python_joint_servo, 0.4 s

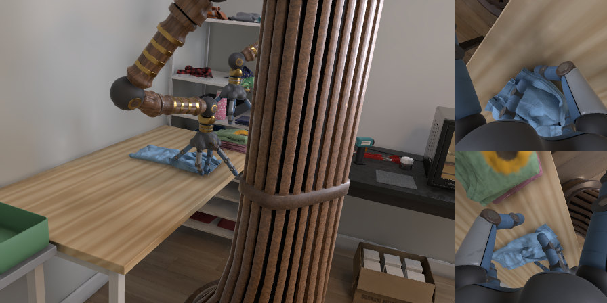R joints 41 86 -127 110 72 -57 -66, 567 -192 963, 0 0 -100, -78 62 0, 43, tips 0 -31 179, 144 0 159, 0 32 179, -146 0 157. L joints 58 39 -129 109 29 -81 21, 384 52 799, 2 -3 -100, -60 80 -4, 23, tips 0 22 178, 146 0 158, 0 -21 178, -146 0 158. Torso joints 557. Base. Camera -981 888 1427, 78 -54 -32, -54 -83 9
right.servo_j([0.723, 1.505, -2.210, 1.915, 1.249, -1.003, -1.160])
right.gripper.move(0.043)
right.move_thumb(0.000, -0.031, 0.179)
right.move_index(0.144, 0.000, 0.159)
right.move_middle(0.000, 0.032, 0.179)
right.move_ring(-0.146, 0.000, 0.157)
left.servo_j([1.014, 0.681, -2.254, 1.900, 0.501, -1.409, 0.365])
left.gripper.move(0.023)
left.move_thumb(0.000, 0.022, 0.178)
left.move_index(0.146, 0.000, 0.158)
left.move_middle(0.000, -0.021, 0.178)
left.move_ring(-0.146, 0.000, 0.158)
torso.move(0.557)
base.move(0.000, 0.000, 0.000)

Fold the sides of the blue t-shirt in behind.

right.gripper.move(0.044)
right.move_index(0.146, 0.000, 0.157)
left.servo_j([1.005, 0.676, -2.244, 1.894, 0.501, -1.412, 0.363])
left.gripper.move(0.018)
left.move_thumb(0.000, 0.020, 0.177)
left.move_index(0.147, 0.000, 0.158)
left.move_middle(0.000, -0.017, 0.177)
left.move_ring(-0.145, 0.000, 0.158)
